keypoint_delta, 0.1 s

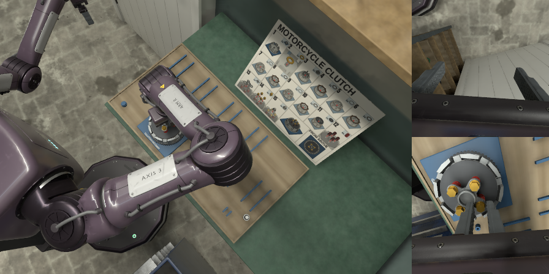R -104 945 308, 1 100 0, 87 0 49, 19. L -428 929 730, 0 100 0, -39 0 92, 110. Base. Camera 1056, 1 97 26, 100 -1 0

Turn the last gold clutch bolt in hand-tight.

R500500500514499486488500514 L500500500500501500500501500 B500500500
